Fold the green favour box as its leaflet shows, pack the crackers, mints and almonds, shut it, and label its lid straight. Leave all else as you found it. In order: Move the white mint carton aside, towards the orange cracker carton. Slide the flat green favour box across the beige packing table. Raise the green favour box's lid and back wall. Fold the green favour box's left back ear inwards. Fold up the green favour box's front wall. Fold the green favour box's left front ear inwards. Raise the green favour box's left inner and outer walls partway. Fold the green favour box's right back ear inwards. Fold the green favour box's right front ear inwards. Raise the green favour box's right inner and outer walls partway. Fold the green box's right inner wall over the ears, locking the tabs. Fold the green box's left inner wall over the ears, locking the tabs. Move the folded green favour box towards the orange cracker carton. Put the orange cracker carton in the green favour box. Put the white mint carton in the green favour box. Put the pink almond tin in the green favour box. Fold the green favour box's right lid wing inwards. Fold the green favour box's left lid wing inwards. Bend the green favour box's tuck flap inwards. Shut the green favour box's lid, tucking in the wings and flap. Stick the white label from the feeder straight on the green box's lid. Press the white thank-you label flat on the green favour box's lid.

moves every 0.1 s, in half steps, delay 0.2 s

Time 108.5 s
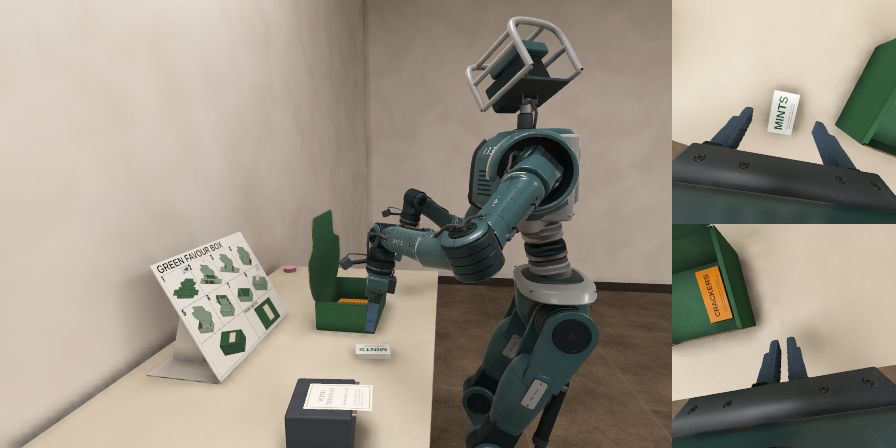C509 R551590596475597507525500597010e620573628 L518605489481598502508500600080e556543419

L503554499500498500496
L501542498
L500524500
hold
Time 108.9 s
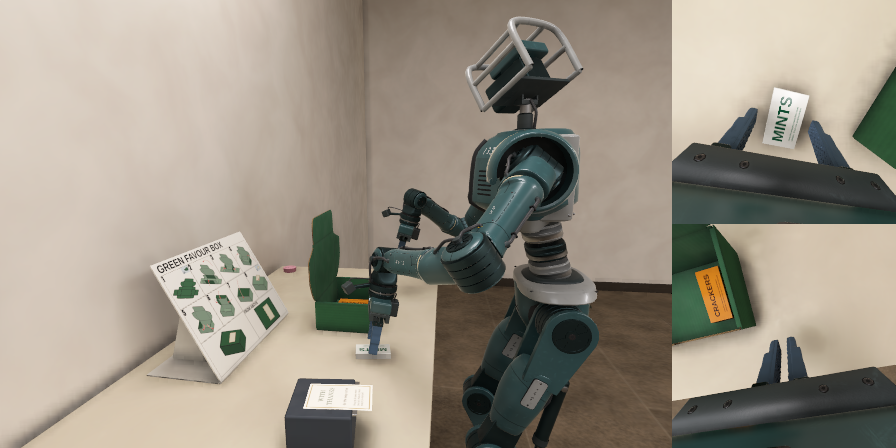C509 R551590596475597507525500597010e620572628 L519618489481598501506500600072e557548421

L500500500
L500500500500500500496
hold
L500500500500500500496
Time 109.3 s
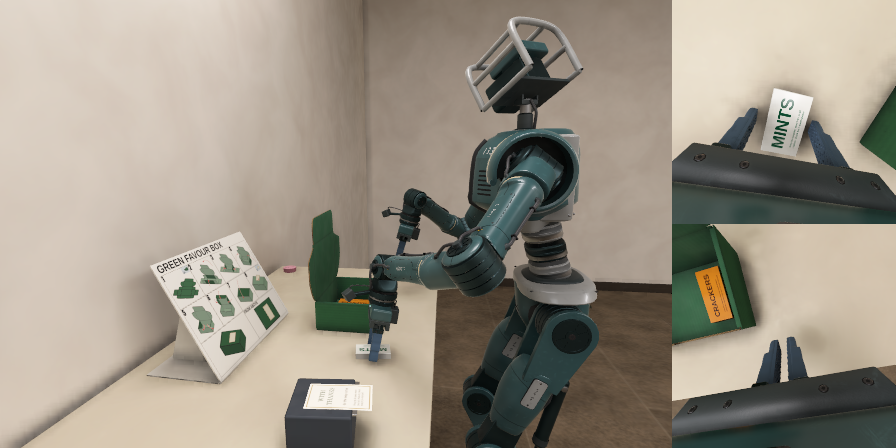C509 R551590596475597507525500597010e620573628 L519620489481598501506500600068e557548421

hold
L500498500500500500496
hold
L500500500500500500496
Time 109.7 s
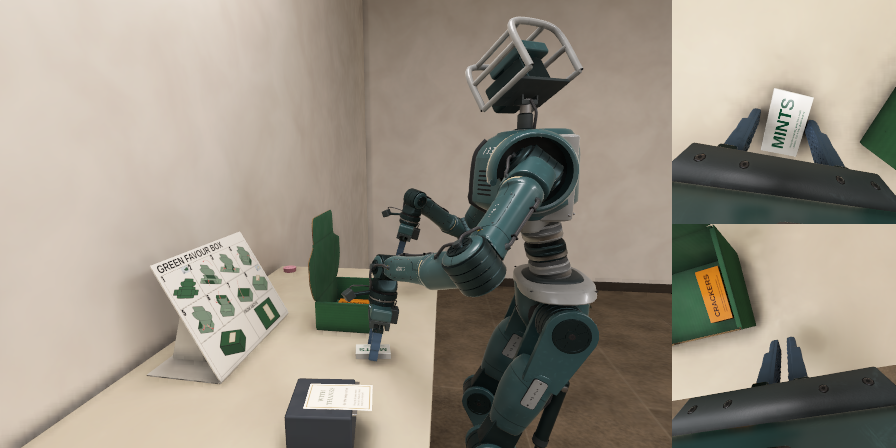C509 R551590596475597507525500597010e620573628 L519621489481598501506500600064e557548421

hold
L500500500500500500496
L500500500
L500500500500500500496
